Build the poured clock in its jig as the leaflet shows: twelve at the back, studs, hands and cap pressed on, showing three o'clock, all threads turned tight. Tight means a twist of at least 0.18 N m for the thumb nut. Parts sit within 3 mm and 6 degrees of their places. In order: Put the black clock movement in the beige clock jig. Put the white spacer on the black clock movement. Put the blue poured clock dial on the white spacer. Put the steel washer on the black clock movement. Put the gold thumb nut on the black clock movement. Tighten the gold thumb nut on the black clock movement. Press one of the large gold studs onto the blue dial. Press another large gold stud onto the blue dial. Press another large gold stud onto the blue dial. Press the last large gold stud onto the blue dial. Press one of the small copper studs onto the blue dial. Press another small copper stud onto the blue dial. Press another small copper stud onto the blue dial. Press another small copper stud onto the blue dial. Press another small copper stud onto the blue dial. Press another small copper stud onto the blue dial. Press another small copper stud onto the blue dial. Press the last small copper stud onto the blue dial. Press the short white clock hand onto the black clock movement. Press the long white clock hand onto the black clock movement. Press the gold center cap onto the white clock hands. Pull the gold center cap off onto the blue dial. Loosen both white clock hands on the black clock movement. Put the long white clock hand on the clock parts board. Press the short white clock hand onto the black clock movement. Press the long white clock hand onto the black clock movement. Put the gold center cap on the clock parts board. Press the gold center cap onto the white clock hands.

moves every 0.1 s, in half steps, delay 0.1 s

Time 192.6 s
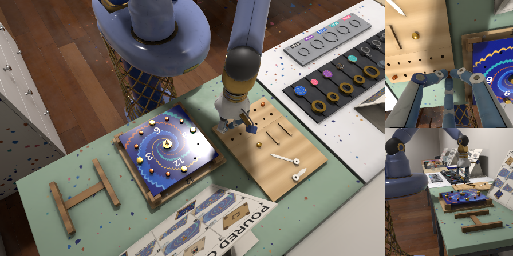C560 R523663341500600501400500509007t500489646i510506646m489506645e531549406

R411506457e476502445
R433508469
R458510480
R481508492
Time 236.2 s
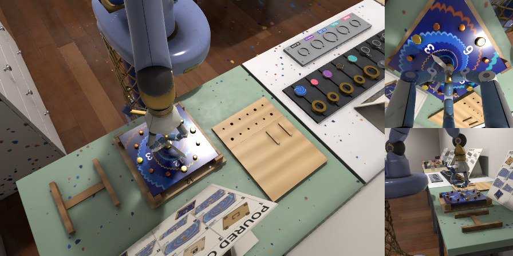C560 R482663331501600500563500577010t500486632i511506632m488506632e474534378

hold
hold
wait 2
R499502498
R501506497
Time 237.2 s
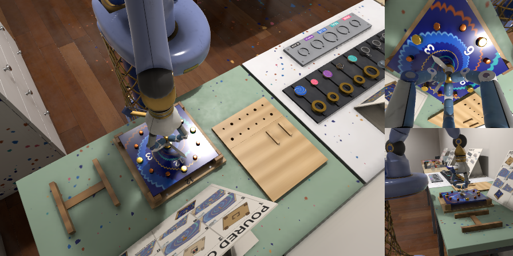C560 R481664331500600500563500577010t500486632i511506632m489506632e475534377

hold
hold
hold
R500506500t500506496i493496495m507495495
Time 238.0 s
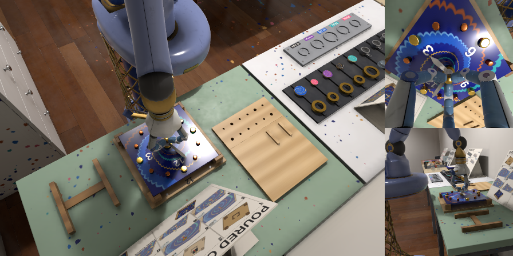C560 R481667331500600500563500577010t500487631i511506631m489506631e475536375

Rt500508495i489494492m511493492
R500502500t500503499i496498498m504498498
R500498500t500499500i500500501m499500500
R500498500t500498500i501501500m499501500
R500498500t500498500i502501500m498501500
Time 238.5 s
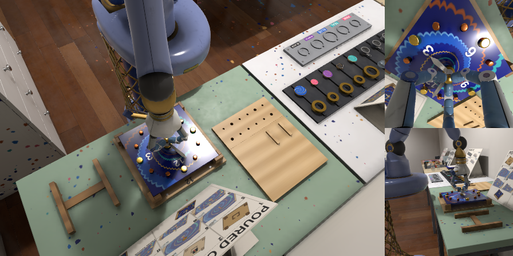C560 R481667331500600500563500577010t500487631i511506631m488506632e475536375

Rt500498499i502501499
Rt500497500i503502500m497501500
Rt500498500i502501500
Rt500498501i503502501m497502500
R500496500t500497501i503502501m497503500
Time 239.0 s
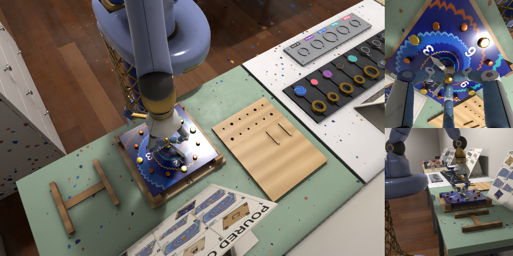C560 R481666331500600500563500577018t500483631i515508631m485507632e475536375

R500480500t500492502i507505501m493505501
R499460504t500486503i511507501m489507501
R496436520t500488502i511506502m490506502
R494420542
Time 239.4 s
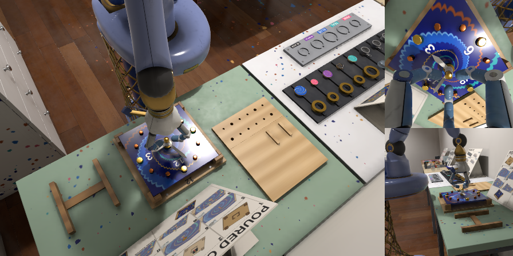C560 R481662331500600500563500577033t500475633i521512632m479512633e474533378

R492428566i504502501
R490446581
R491464570m499501500
R492478549
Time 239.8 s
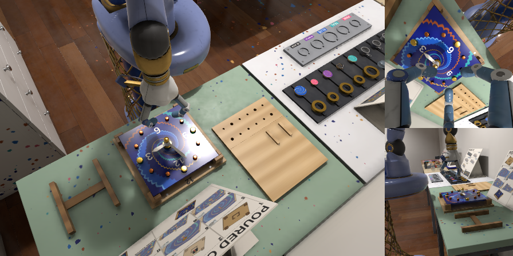C560 R480647344500600499564501577049t500467634i528516634m472516634e472523398

R495490525
R499496509
hold
hold
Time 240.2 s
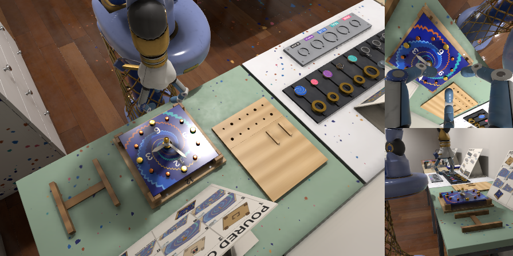C560 R479644351500600500564500577050t500467634i529516634m472517634e471521405

hold
Rt500498502i502501502m498501502
Rt500487509i511506509m489506509
Rt500473513i526515514m474515514
Rt500462511i536521511m464521511
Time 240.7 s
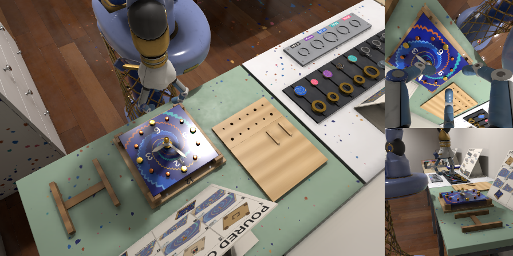C560 R479644351500600500563500577064t500460640i535520640m465520640e471521405

Rt500468505i532519504m468518504
Rt500476500i519511499
Rt500488498m493504498
hold
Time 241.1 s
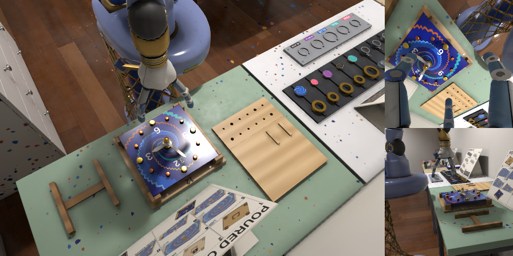C560 R479644351500600500563500577142t500424648i570540647m431540647e471521405

hold
hold
R501500497500512500500t500510500i495497500m505497500
R501502496502524499500t500513500i490494500m510495500
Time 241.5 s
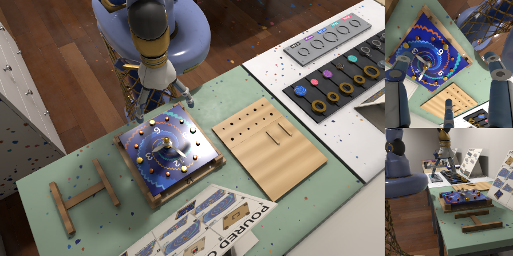C560 R479644351500600500563500577142t500418646i571541647m429541647e471521405

R500502494501538497500t500512500m510494500
R501502491501552497500t500508500i491495499m510495500
R501502491501558497500t500506500i491495499m510494500
R501504491501560497500t500505500i491495500m510494500
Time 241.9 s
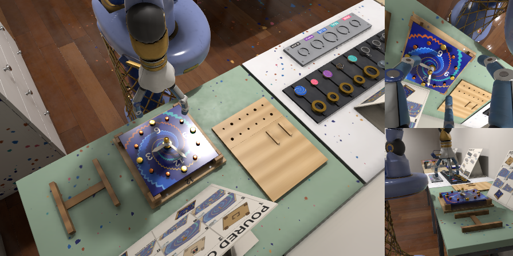C560 R479645349502600501586498551118t500433647i559534647m442534647e471521403

R501504491501560496500t500505500i490494500m510494500
R501504491501560496500t500506500i489494500m510494500
R501502491501562496500t500507500i490494500m510494500
R501502491501562496500t500508500i490494500m510494500
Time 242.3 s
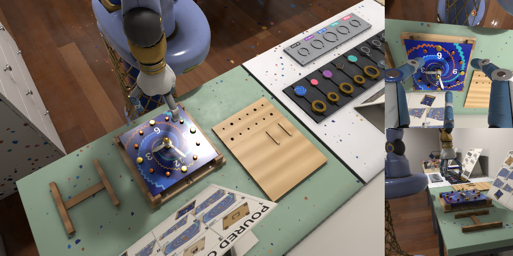C560 R479645348504600500599496514098t500439647i548528647m452527647e472522402

R501504491499562496500t500508500i490494500m510494500
R501504491499562498500t500508500i490494500m510494500
R503504491499560498500t500508500i489494500m511494500
R501504491499560496500t500510500i489494500m511494500
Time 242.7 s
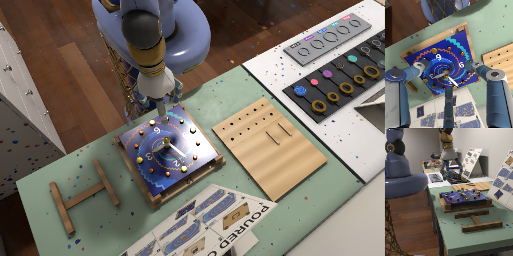C560 R480646345506600497592493462071t500450647i535520647m465520647e473522401

R501504491499560496500t500512500i489494500m511494500
R501502491497562497500t500512500i489494500m511494500
R503502491497562497500t500513500i489494500m510494500
R502502493497562497500t500513500i495497500m505497500
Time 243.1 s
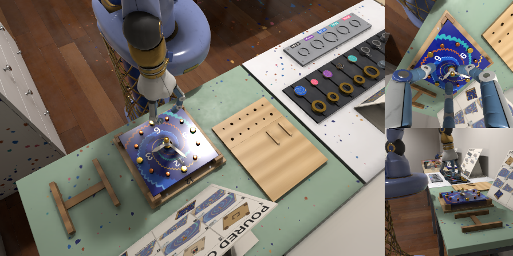C560 R480647343506600493564490424043t500464647i523513647m478513647e474522400

R501504491497560499500t500513500i496497500m504498500
R503504491497560499500t500502499i496498498m504498498
R503504491496560499500t500507496i487493494m512493494
R502502493496562499500t500505500i499500500m500499500
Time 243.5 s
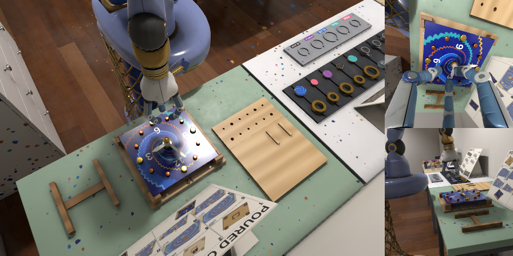C560 R481648341503599488524488404026t500475646i517510646m484510646e476523400

R503502491496562499500t500508498i494496497m506496497
R503504491498562501500t500512496i488493493m512493493e533506498
R503504491498562501500t500500501i504502502m496503502e537508497
R504504492496556501500
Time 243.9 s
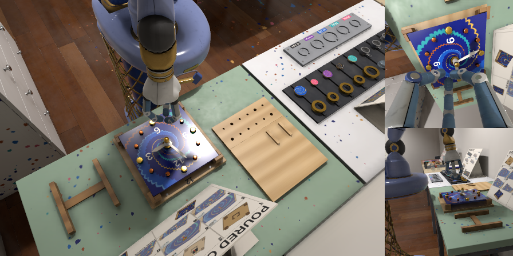C560 R481649339498599486483486403009t500484644i509505643m491505643e482524400

R501502496496536501500
hold
hold
R500500500
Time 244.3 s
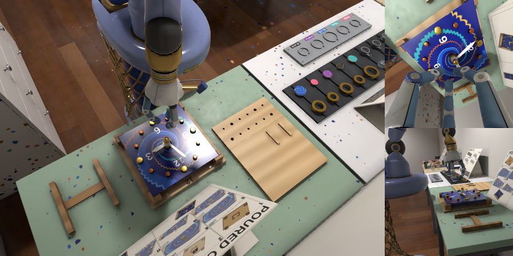C560 R481649338493599485457484411021t500481646i516509646m484509647e486525400

R502500499500504500500
R501502496500526500500
R502504493498550501500
R505504490499560503500
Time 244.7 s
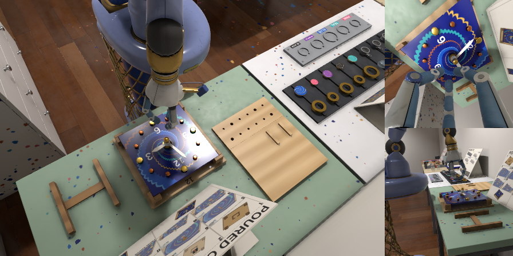C560 R481649338492599486450484415022t500481646i516509647m483510647e487525399

R505504490499562503500
R503504489497562503500
R501504489497560503500
R503504491499560503500
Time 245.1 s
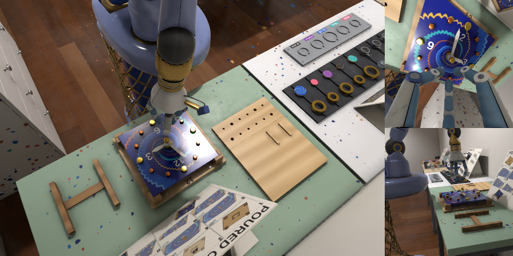C560 R482650336484598490417481447022t500481646i516509647m483510647e497529397

R503504491499560504500
R503504489499562504500
R503504489499562504500
R501504489501562502500
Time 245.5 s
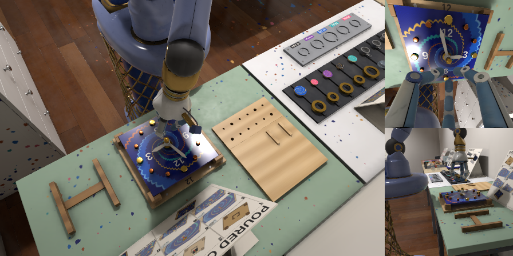C560 R482651333478598499403478495022t500481646i516509647m483510647e506534394

R501506491501562502500
R501508491501562504500
R501508491501560504500
R501510491503556501500
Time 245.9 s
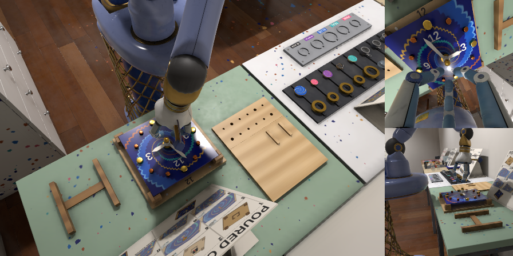C560 R483652332478597510412476540022t500481646i516509647m483510647e514542389

R501514491503548501500
R499526492501528502500
R500534494
R501522496
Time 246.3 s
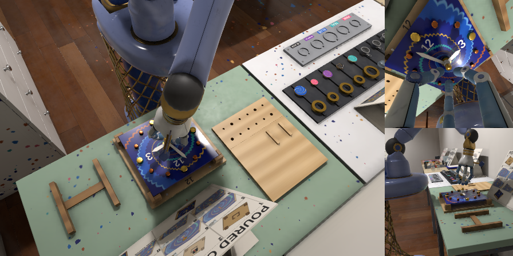C560 R483657330480597517427474564022t500481646i516509647m483510647e517549383

R500506500
hold
R500500500
hold
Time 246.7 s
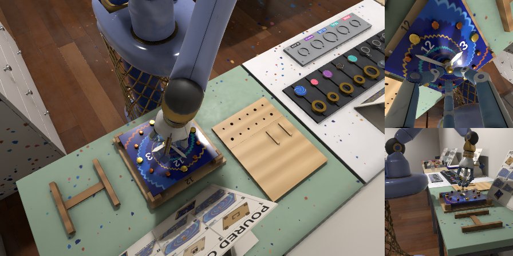C560 R483659330480597517427474563022t500481646i516509647m483510647e518550382

hold
hold
R497510499
R495522497
R497524499
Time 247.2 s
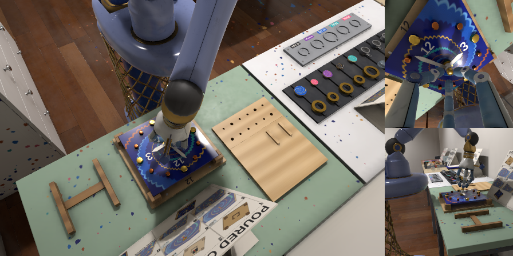C560 R483660330480597517427474563022t500481646i516509647m483510647e518551381

R500520500
hold
R498504501
Rt500498501
hold
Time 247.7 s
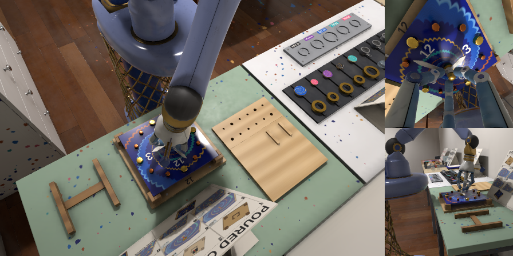C560 R483663329481597516427475563021t500482646i516509647m483510647e518553379

hold
Rt500497502
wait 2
Rt500496502
R498502501t500500501i498499500m503498500
Rt500504501i496498500m504497500
R498502501m505497500
Rt500505500i496497500m501500500
Rt500505497i492495496m510495495
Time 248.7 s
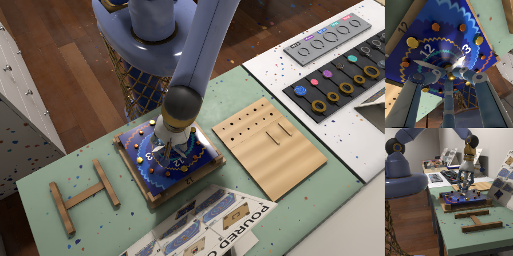C560 R483663329481597516427475563016t500485647i514508647m485508647e518553379

Rt500512492i482490488m520489487
Rt500515490i478488484m524487483
Rt500511493m523489485
Rt500514491i473488480m529487478
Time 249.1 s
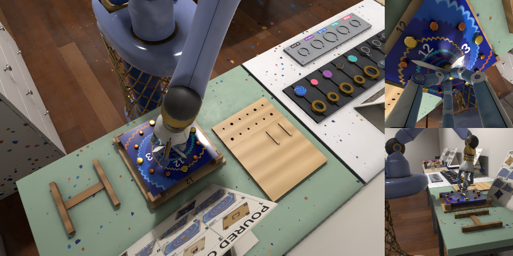C560 R483664329480597517427474563006t500493642i512503645m487504645e518553379

Rt500514491i471491479m531487476
hold
Rt500514490i472489478
Rt500513491i472490479m530487477
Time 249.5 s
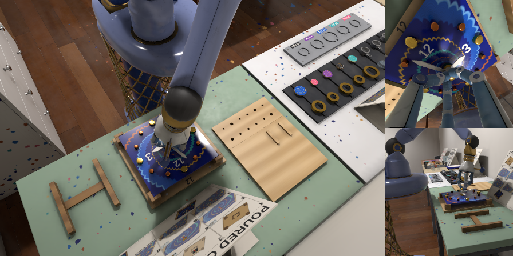C560 R483664329480597517427474563003t500495641i511501644m487503645e518553379

Ri473490480m529487478
Rt500511493i477493484m523492484
Ri479492485m522491485
R496498501t500504498i485495491m515495491
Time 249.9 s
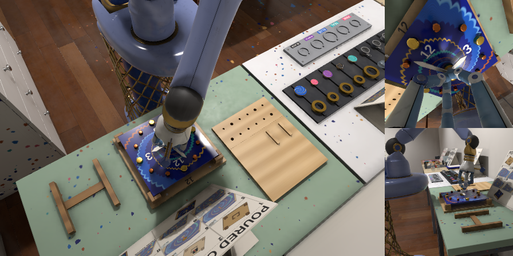C560 R483664329480597517427474563000t500497640i507498641m493499641e518553379

R496496501t500492503i499503500m501503500
Rt500483506i509509504m492511504
R499498503t500483506i509510504m492512504
Ri507510503m493511503
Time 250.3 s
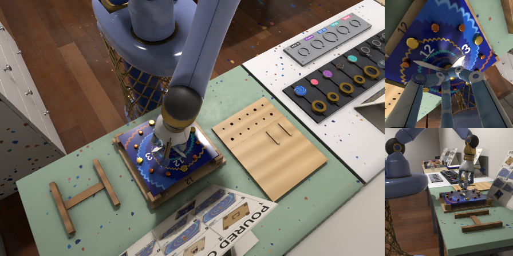C560 R483663329480597517427474563005t500492642i512500644m488500644e518553379

Rm495508501
Rt500499500m498503500
hold
Rm500499500
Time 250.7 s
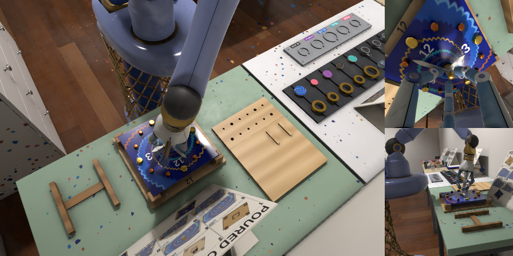C560 R483663329480597517427474563026t500479646i519510647m481511646e518552379

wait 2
R498500501503502501500t500501500i498499499m501500500
R497500503t500504498i493497497m506497497
R495502506503502501500t500509496i487493494m512494494
R494502506t500513494i483491491m517490491
R497502503m513493493
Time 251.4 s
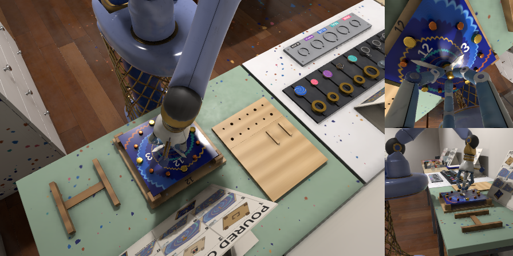C560 R482663330480596518428473564020t500482645i515509645m484509645e518553379

R500502500m512494494
Rt500505498i489496494m510496495
Ri488495494m511495495
hold
Rm512495494
hold
hold
Rt500506497
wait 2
Rt500503499i494497497m506498497
R500500500497500499500t500499500i499500500m500499500
R498500501494500495500i501500500m499500500
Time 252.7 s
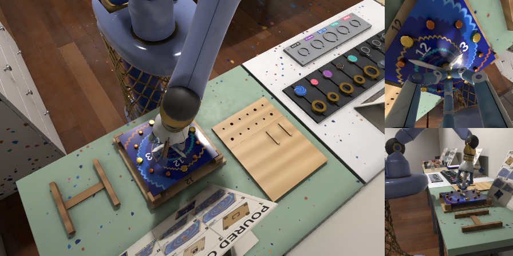C560 R482663330480596519428472564009t500488643i512505644m488506643e518553379

R497498503491500492500t500498500i501501500m499501500
R499498503494500494500
hold
hold
